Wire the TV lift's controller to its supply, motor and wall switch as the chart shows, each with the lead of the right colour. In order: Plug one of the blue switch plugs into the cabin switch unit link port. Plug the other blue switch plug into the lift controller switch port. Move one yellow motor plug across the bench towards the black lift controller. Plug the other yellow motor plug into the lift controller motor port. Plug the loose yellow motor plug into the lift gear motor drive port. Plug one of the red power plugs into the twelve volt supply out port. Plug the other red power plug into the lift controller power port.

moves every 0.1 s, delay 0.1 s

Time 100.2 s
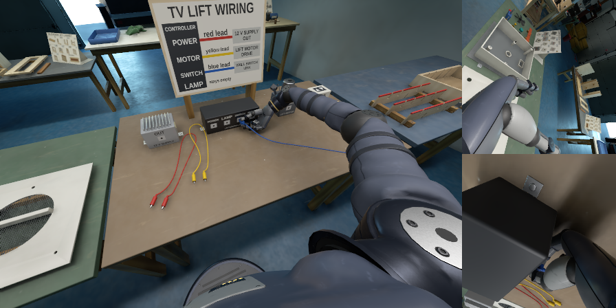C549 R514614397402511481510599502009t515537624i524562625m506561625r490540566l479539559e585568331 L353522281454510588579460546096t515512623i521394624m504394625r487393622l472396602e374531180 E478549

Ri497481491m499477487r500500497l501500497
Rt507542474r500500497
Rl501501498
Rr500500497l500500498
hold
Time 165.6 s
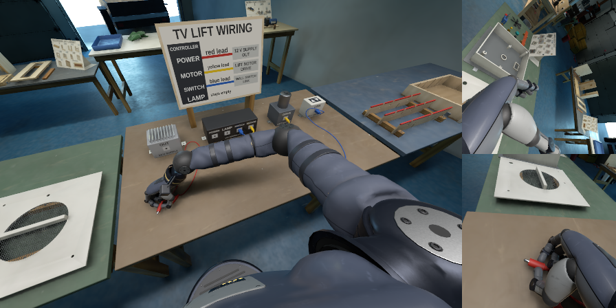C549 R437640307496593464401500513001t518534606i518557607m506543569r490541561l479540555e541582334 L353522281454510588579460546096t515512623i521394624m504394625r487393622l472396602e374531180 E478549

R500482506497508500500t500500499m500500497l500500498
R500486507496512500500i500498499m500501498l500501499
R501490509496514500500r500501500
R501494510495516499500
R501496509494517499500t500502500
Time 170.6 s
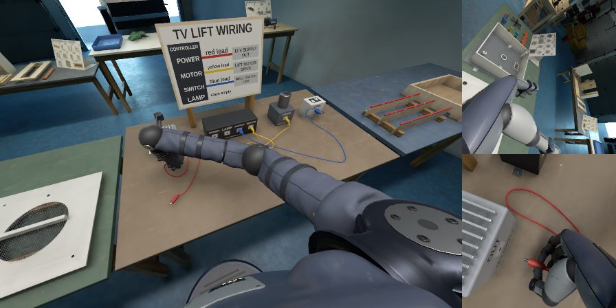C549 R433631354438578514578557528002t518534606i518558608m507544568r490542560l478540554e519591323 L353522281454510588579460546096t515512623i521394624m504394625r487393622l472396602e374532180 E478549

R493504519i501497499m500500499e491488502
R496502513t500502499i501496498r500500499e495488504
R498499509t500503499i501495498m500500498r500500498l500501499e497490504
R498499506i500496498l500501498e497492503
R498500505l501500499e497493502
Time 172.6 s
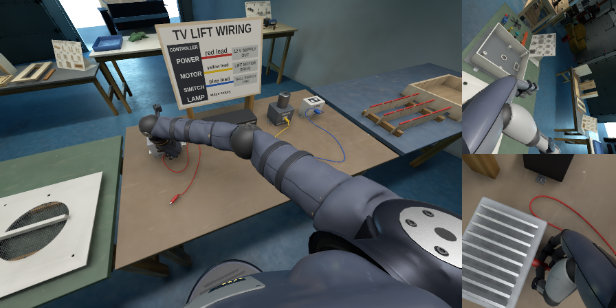C549 R427632367438578514578557528000t516537604i518558608m507545563r490543556l478542551e511576327 L353521281454510588580460546096t515512623i521394624m504394625r487393622l472396602e374532181 E478549

R497498507
R499499504
R501500500
R502501498
R502501498
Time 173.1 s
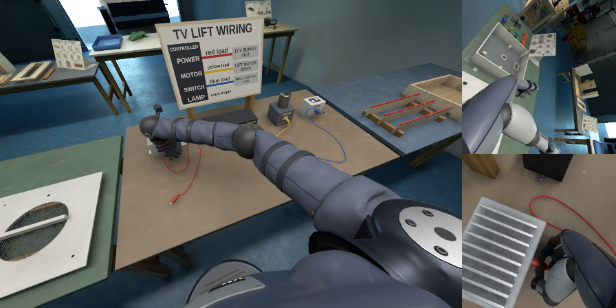C549 R428632366438577515577557528000t517537605i518557608m507545563r490543556l478542551e513576327 L353522281454510588579460546096t515512623i521394624m504394625r487393622l472396602e374531180 E478549

R502501498
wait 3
Rt502518489i504482488
R501501498t500507497i501493497
Rt500499500i500501500
R500501499t501498500i500502500
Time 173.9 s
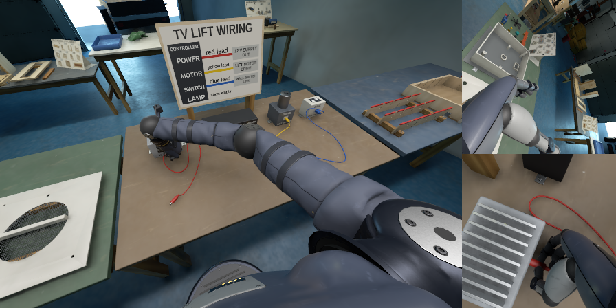C549 R428633366438577515577556528000t517536605i518557608m507545563r490543556l478542551e513576327 L353522281454511588579460546096t515512623i521394624m504394625r487393622l472396602e374532180 E478549

Rt501497499i500503499
R500500499t500496500i499503499
R502497499t499491501i499509500m500499505r500498503l500498504
R507491498t499494501i499507500m500498507r500499503l500499503
R511485495t500498500i500503500m500498507r500498506l501498505
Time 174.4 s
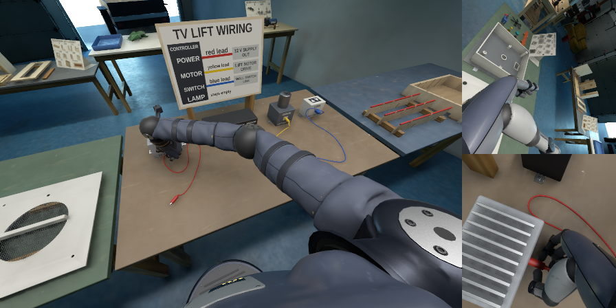C549 R429632365438577514578556528009t517529606i518563607m507544564r490543557l478541552e514577327 L353522281454511588579460546096t515512623i521394624m504394625r487393622l472396602e374531180 E478549

R515477490500499500500t500501500m500500506r500499503l500500503
R517470487l500500503e522489512
R516470486501497500500m500501503r500500502l500500502e520488511
R513475486501494499500e518491508
R510484488503490499500r500500502l501500501e516493507
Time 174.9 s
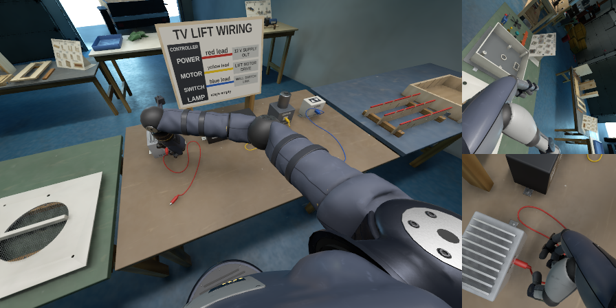C549 R436620360438577514577556531012t517527606i518566607m507543573r490541562l478540557e524573333 L353522281454510588580460546096t515512623i521394624m504394625r487393622l472396602e374532180 E478549

R507492490505486500500r500500502l501500501e516495506
R506496491505484500500r500500502
R505497491505483499500l500499501
R504499491505483499500r500499501
R504499491506483500500
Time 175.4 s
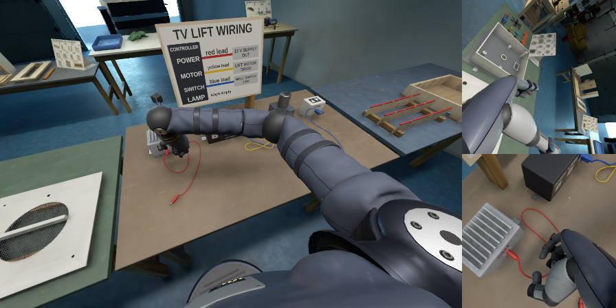C549 R440615354436577504566552554012t517527606i518566607m507544574r490541565l479539559e533571336 L353522281454510588580460546096t515512623i521394624m504394625r487393622l472396602e374532180 E478549

R505500491506483500500
R505500491505483500500
R505500491505483500500
R504500491506483499500e514495503
R504500491506483499500e514493503
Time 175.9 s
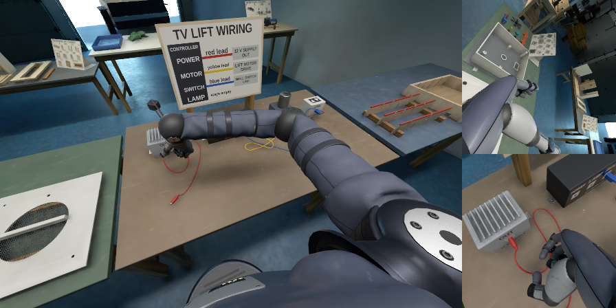C549 R443614348437578491544545578012t517527606i518566607m507544574r490540566l479539560e541571337 L353522281454510588580460546096t515512623i521394624m504394625r487393622l472396602e374532180 E478549

R504500491506483500500
R504501491505483500500
R505502491505483500500
R505503491506483500500
R504503491506484500500
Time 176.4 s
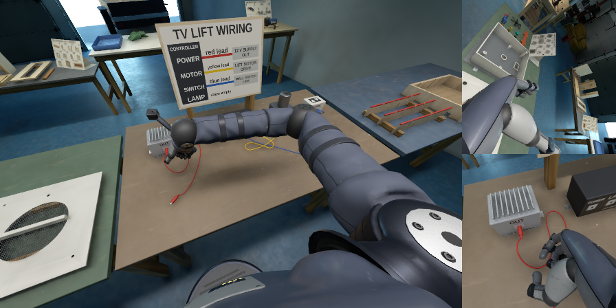C549 R445615343443580480516535592012t517527606i518566607m507544574r490540566l479539560e549569338 L353522281454510588580460546096t515512623i521394624m504394625r487393622l472396602e374532180 E478549

R504503491505484500500
R504504490505483499500
R504504491506483499500e509497500
R504504491506483500500e510496500
R504505491506483500500e510497500
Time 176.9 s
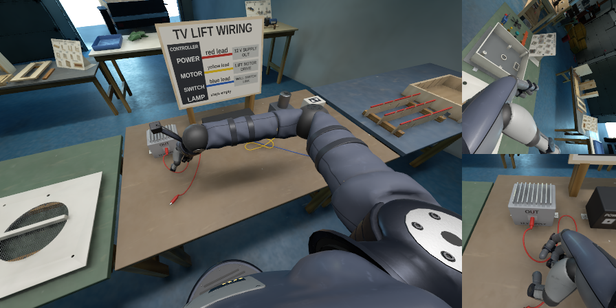C549 R448617337452583472486524596012t517527606i518566607m507544574r490540566l479539560e555568338 L353522281454510588580460546096t515512623i521394624m504394625r487393622l472396602e374532180 E478549

R504505490505483500500e510497500
R504505490505483500500
R504506491506483500500
R504507491506484500500
R504507490505484500500
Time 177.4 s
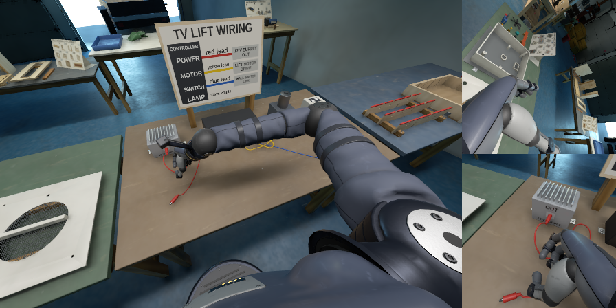C549 R450620332462587467455513588012t517527606i518566607m507544574r490540566l479539560e560567338 L353521281454510588580460546096t515512623i521394624m504394625r487393622l472396602e374531180 E478549

R503507490505483500500
R503508490506483500500
R504508490506483499500e502493501
R504508490505483499500e501493501
R503507491505485500500e500494501
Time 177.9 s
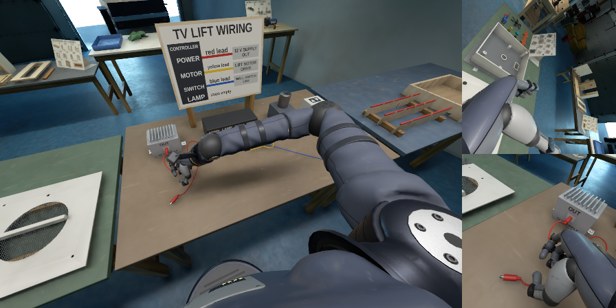C549 R453625326474591467429505570012t517527606i518566607m507544574r490540566l479539560e562566338 L353521281454510588580460546096t515512623i521394624m504394625r487393622l472396602e374531180 E478549

R503507492505487500500
R503505494503490500500
R502503496502493500500
hold
hold
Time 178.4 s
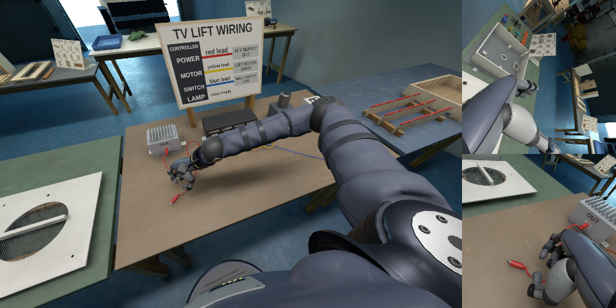C549 R454628322481593469415500553012t517527606i518566607m507544574r490540566l479539560e562563338 L353521281454510588579460546096t515512623i521394624m504394625r487393622l472396602e374531180 E478549

hold
R497503498
R494507494
R490513490500499500500
R487517488
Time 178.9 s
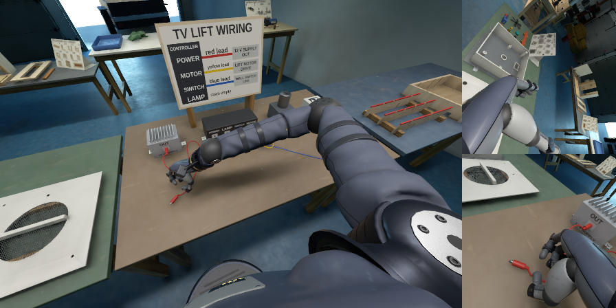C549 R453629321481593469415500552012t517527606i518566607m507544574r490540566l479539560e560565338 L353521281454510588580460546096t515512623i521394624m504394625r487393622l472396602e374531180 E478549

R489518489500499500500
R492517492
R495516495
R498514497
R500511498
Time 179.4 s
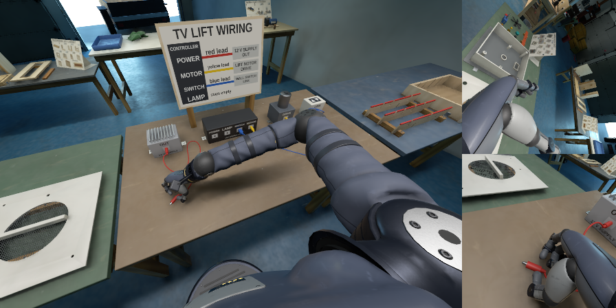C549 R448639316482593468414500551012t517527606i518566607m507544574r490540566l479539560e554573337 L353521281454511588579460546096t515512623i521394624m504394625r487393622l472396602e374531180 E478549

R500507499t500504500i500496500
R500504499t500505500
Ri500495500
R500501500i500495500
hold
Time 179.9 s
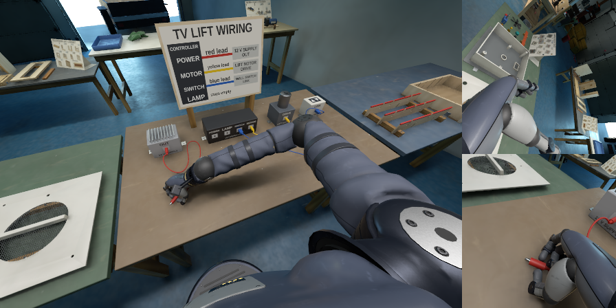C549 R448642315482593468414500551006t517531606i518562607m507544574r490540566l479539560e553576337 L353521281454510588580460546096t515512623i521394624m504394625r487393622l472396602e374531180 E478549

Rt500502500i500497500
Rt500503500
Rt500502500
Rt501506497i502493496m500500499r500500499l500500499
R500500500t502513493i503486492m500500497r500500497l501500497
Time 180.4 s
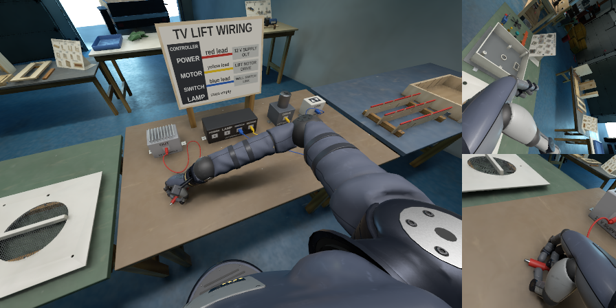C549 R448642315482593468414500551002t517534606i518559608m507544574r490540566l479539560e553576337 L353521281454510588580460546096t515512623i521394624m504394625r487393622l472396602e374531180 E478549

R500497501t502513493i503486492
R501492501t501508496i502491496m500500497r500500497l501501497e500491502
R502485502500501500500t500503498i501496498m500500497r500500497l501501497
R503480503499502500500t500502499i500498499m500500497r500500497
R505481507498506500500t500501499m500500497r500500497l500500498
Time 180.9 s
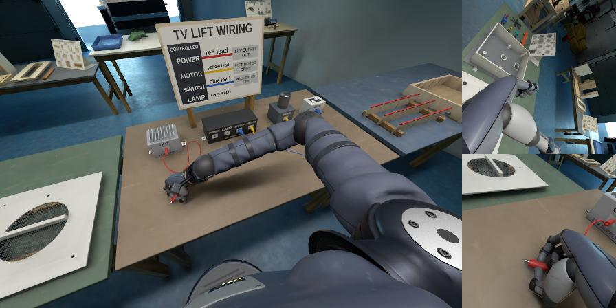C549 R448639316481593468414500551001t518534606i520557607m507544570r490540561l479540555e554573337 L353522281454510588580460546096t515512623i521394624m504394625r487393622l472396602e374532180 E478549

R507484510497510500500i500498499m500500497r500501497l500500498
R510488512495514500500t500500499m500500497l500501498
R511490513494516501500m500501498r499502499l500501499
R511492514495516500500l500501500
R511492514495516500500
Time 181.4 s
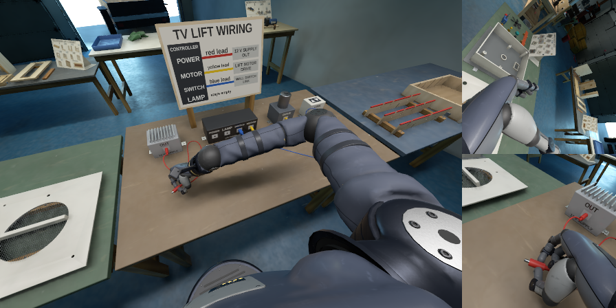C549 R452631321474590466427504568002t518534605i519558607m507544565r490541558l479541552e561572337 L353522281454510588580460546096t515512623i521394624m504394625r487393622l472396602e374532180 E478549

R511492514494517500500t500502499e511500498
R512493513494517500500t500503499i501495498m500500499r500501499l500500499e511500498
R511493513495517500500e510501498
R511494514495517501500t500503499m500500499e509500498
R511494513494516501500i500496499
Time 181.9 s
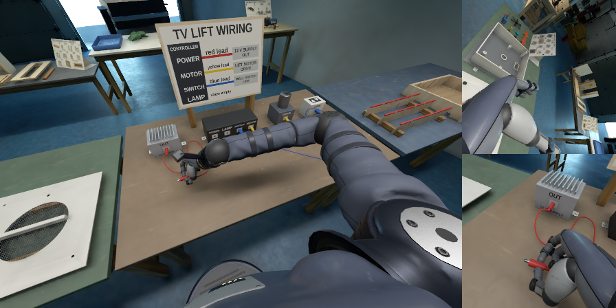C549 R458626329463587467452512587002t518534606i519557607m507545564r490542557l478541552e568573335 L353522281454510588580460546096t515512623i521394624m504394625r487393622l472396602e374532180 E478549

R511494513494516500500i500497499
R511496513494517500500t500502499m500500501l500500501
R511497514495517500500m500500502r500500501
R511497513495516500500i501498499r500499502l501500502
R511497512494516500500t500501499m500499502r500499502
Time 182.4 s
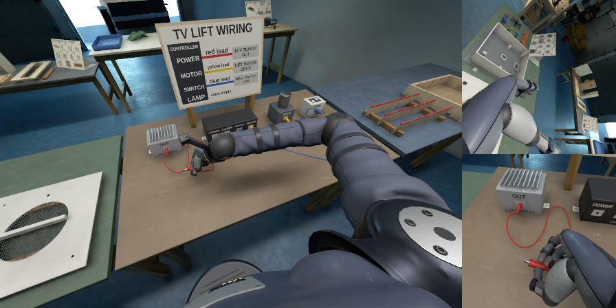C549 R464623337452583472482522596002t518534606i518557608m507545565r490543557l478541552e572573334 L353521281454510588580460546096t515512623i521394624m504394625r487393622l472396602e374531180 E478549

R511498513494517500500m500499502r500499502l501499502
R511499514495517500500
R511499513495516500500e503497500
R511500513494516500500
R511501513494517500500
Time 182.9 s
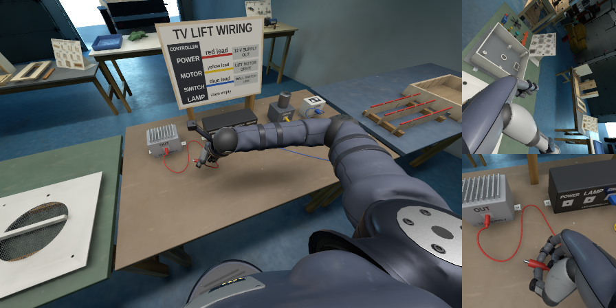C549 R470622344444580480513533594001t518534606i519558608m507544567r490541560l479540555e574573334 L353522281454510588580460546096t515512623i521394624m504394625r487393622l472396602e374531180 E478549

R511502513495517500500
R510502513495517501500
R510503512494516501500
R511503513494516500500
R511504513495517500500
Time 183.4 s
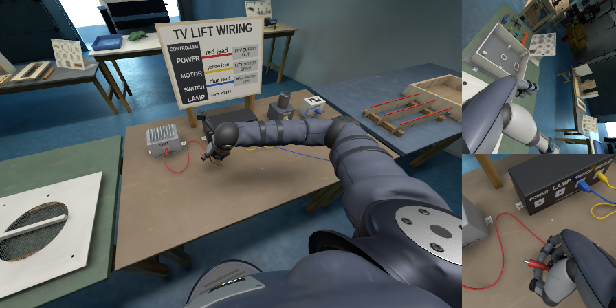C549 R475623352438578490541543581001t518534606i519558608m507544567r490541560l479540555e575575333 L353522281454510588580460546096t515512623i521394624m504394625r487393622l472396602e374531180 E478549

R510505513495517500500e497499501
R510505513494517500500
R510505513494517500500
R510505512495516500500
R510506512495516500500
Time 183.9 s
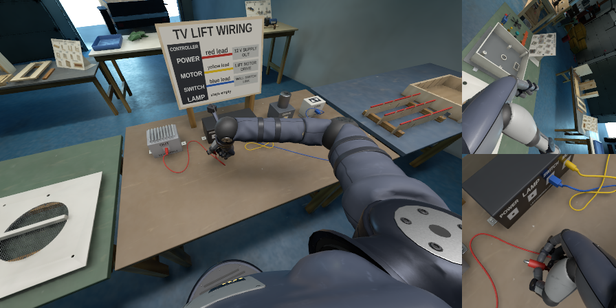C549 R481626360436577503564551558001t518534606i519558608m507544567r490541560l479540555e574575333 L353522281454510588579460546096t515512623i521394624m504394625r487393622l472396602e374532180 E478549

R510507512494517500500
R510506512495516500500
R508505511496514501500
R506504508497510500500
R504502504498506500500
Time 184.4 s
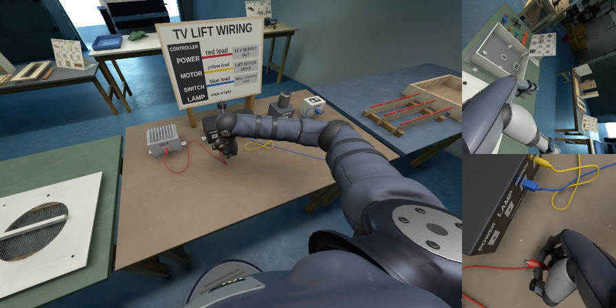C549 R486629367438577514577556531001t518534606i519558608m507544567r490541560l479540555e573578333 L353522281454510588579460546096t515512623i521394624m504394625r487393622l472396602e374532180 E478549

R501501502
hold
R500500500
hold
hold
R499501505499500500500
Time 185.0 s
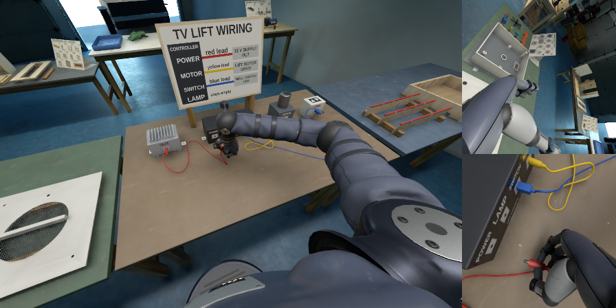C549 R487630368439578516579556526001t518534606i519558608m507544567r490541560l479540555e573578333 L353522281454510588580460546096t515512623i521394624m504394625r487393622l472396602e374532180 E478549

R496502511499501500500
R493503516499502500500e488497504
R492504521499502499500
R492504522499501499500
R494504519499501500500
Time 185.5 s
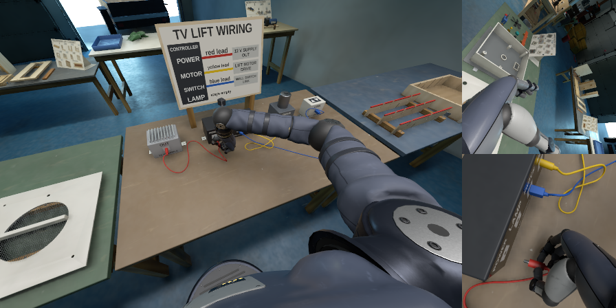C549 R484632377440579516580556523001t518534606i519558608m507544567r490541560l479540555e568578334 L353522281454510588579460546096t515512623i521394624m504394625r487393622l472396602e374532180 E478549

R496502513
R497500508
R498499506
R498500505t501502499i500496497m500500501
R498500504t501506498i501492496
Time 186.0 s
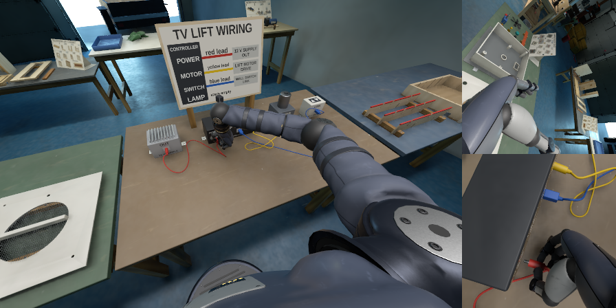C549 R482633383440579515580556522001t518534606i519558608m507544567r490541560l479540555e562578335 L353522281454510588580460546096t515512623i521394624m504394625r487393622l472396602e374532180 E478549

R498500504t502510495i502489493m500501499r500501499l500501499
R498499505t501511494i502489493m500500497r500501498l500501498
R497498506t502513494i502488493r500501497
R496498508t502515492i503486491m500500497l500501498
R496498509t503517491i504484490r500501498
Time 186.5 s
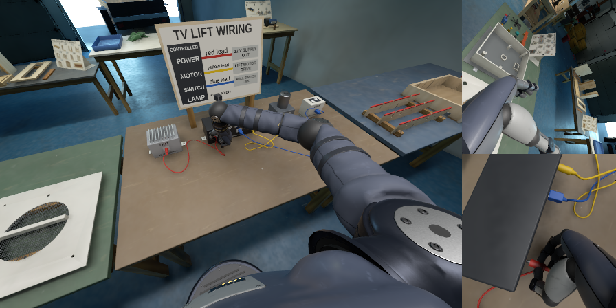C549 R481633385440579515580556522000t517535605i519556607m507544565r490542558l478541553e560578336 L353522281454510588580460546096t515512623i521394624m504394625r487393622l472396602e374532180 E478549

R495498510t503519489i504482487m500501498
R494497511t504521487i505480485l500500499
R494497512t505523486i505478483
R494498511t505523485
hold
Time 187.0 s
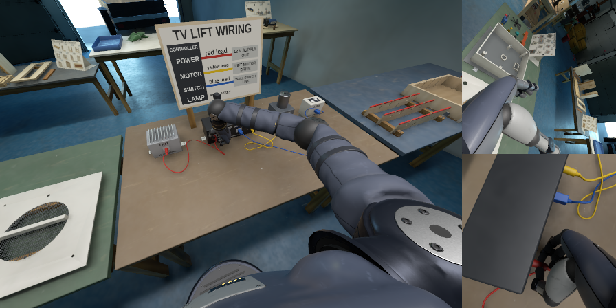C549 R480633387441579515580556521000t515536605i519557607m507545563r490543556l478542551e557578336 L353521281454510588580460546096t515512623i521394624m504394625r487393622l472396602e374532181 E478549

R494498507
R495497508
R496496508
hold
R495497507
R497498503
R500500500
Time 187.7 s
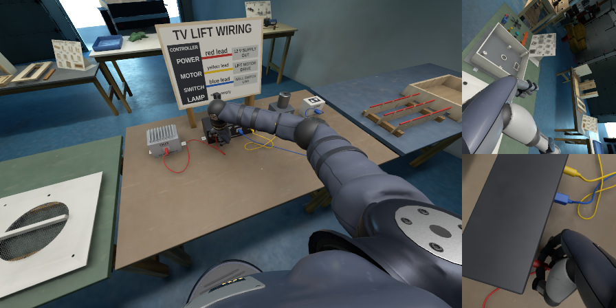C549 R480633387440579516580556521000t515537605i519557607m507545563r490543556l478542551e557578336 L353521281454510588580460546096t515512623i521394624m504394625r487393622l472396602e374532181 E478549

R501500498
R501501498
R501501498
Rt503519487i504480486r500500499
Rt502515491i503484490m500501499r499501498l500501499
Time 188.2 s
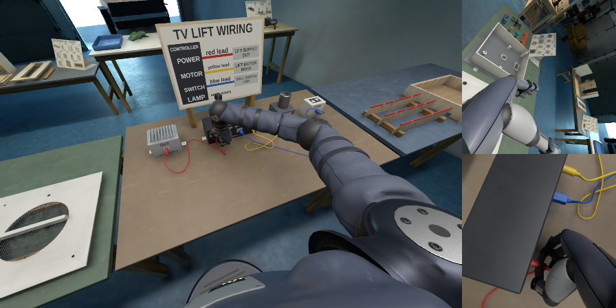C549 R481633386440578516580556522000t517536605i519557607m507545563r490543556l478542551e560578335 L353522281454510588580460546096t515512623i521394624m504394625r487393622l472396602e374532180 E478549

Rt502516490
Rt503520487i504481486r499500500
Rt504522485i505479484r500500501l501500501
Rt503518489i504482488
Rt501507497i501493497r500500499l500499500
R501500499t500499500i500501500r500500499l500500499
R500500499t500498500i500502500
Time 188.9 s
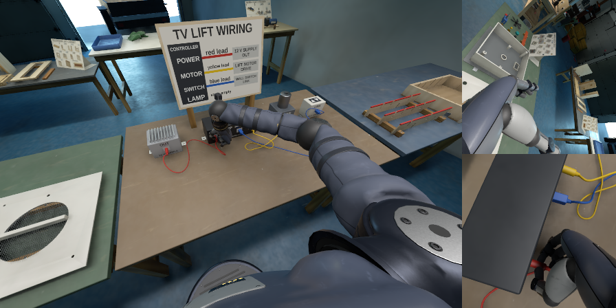C549 R481633386440579516580556522001t516535606i518557608m507546562r490543555l478542550e559578335 L353522281454510588579460546096t515512623i521394624m504394625r487393622l472396602e374532180 E478549

Rt500497500i500503500e500497501
Rt500496500i500504499
R501498500t500491501i499509500m500499505r500498504l501498502
R505494498t500494501i499507500m500498507l501498505
R508489496m500499506r500498507l501498507
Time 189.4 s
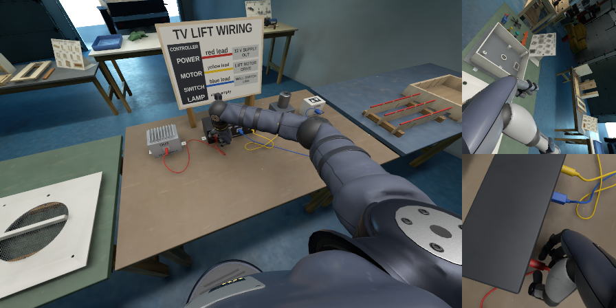C549 R481632386440579516580556522013t516527606i518565608m507545565r490542557l478541551e560577336 L353522281454510588579460546096t515512623i521394624m504394625r487393622l472396602e374532180 E478549

R512481493t501500500m499500506r500499503l501499504
R516474489m499500505r500500502l500500502
R517469484m500499504r500500502l500500502
R516467480r500501503
R515469474m500500501r500500502e521485498
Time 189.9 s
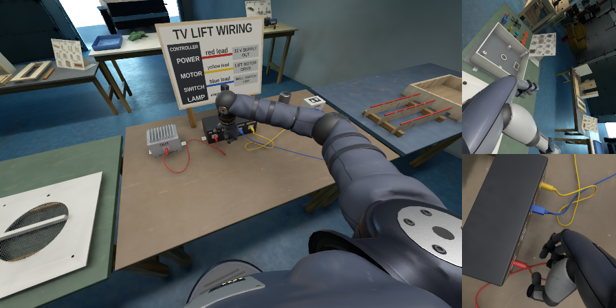C549 R489619379440578516580556522014t517526606i517568608m506543573r490541563l478540557e569573335 L353522281454510588580460546096t515512623i521394624m504394625r487393622l472396602e374532180 E478549

R515473469r500500502l501500501
R515480466
R514487466r500499501
R510493474r500499501l500499501
R506498484
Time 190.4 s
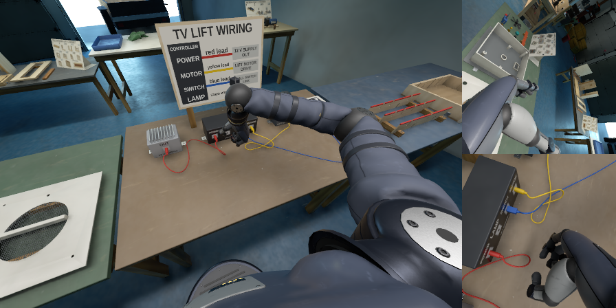C549 R497607362440578516580556522014t517526606i517568608m506544574r490541565l479540559e580568333 L353521281454510588580460546096t515512623i521394624m504394625r487393622l472396602e374531180 E478549

R502500492
hold
hold
hold
hold
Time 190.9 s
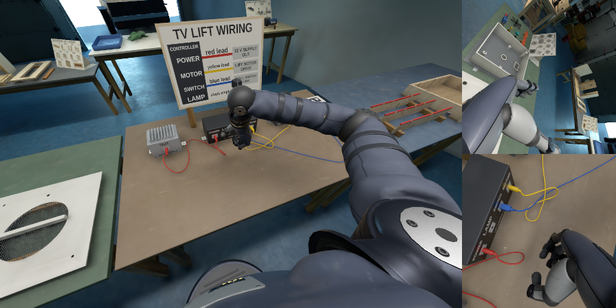C549 R498607359440579516580556522014t517526606i517568608m506544574r490540566l478539560e582568332 L353522281454510588579460546096t515512623i521394624m504394625r487393622l472396602e374531180 E478549

hold
hold
hold
hold
hold
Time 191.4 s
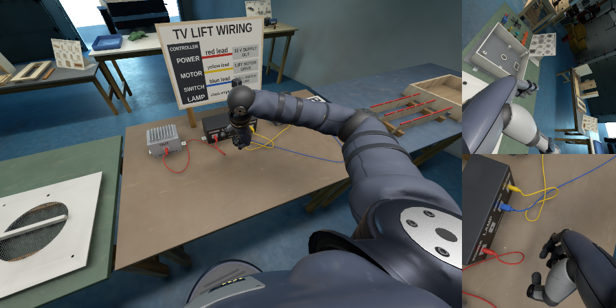C549 R498607359440579516580556522014t517526606i517568608m506544574r490540566l478539560e582568332 L353521281454510588579460546096t515512623i521394624m504394625r487393622l472396602e374531180 E478549

done
